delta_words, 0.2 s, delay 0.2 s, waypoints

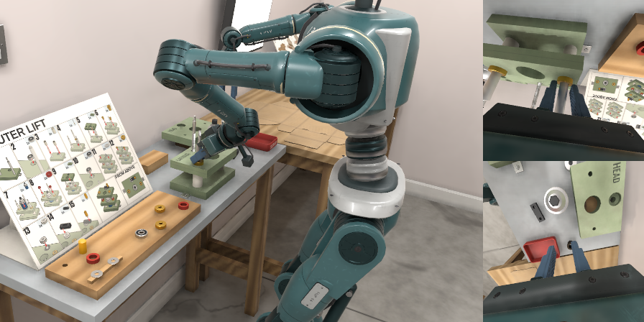R -8 545 1640, 0 100 1, -90 0 44, 30. L -74 597 1278, -58 69 44, -60 1 -80, 26. Base. Camera 687, 3 43 90, 100 -7 0

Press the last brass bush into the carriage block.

R up 1 near 1 tipnear 1 L left 1 near 1 ccw 1 open 14 B499500500
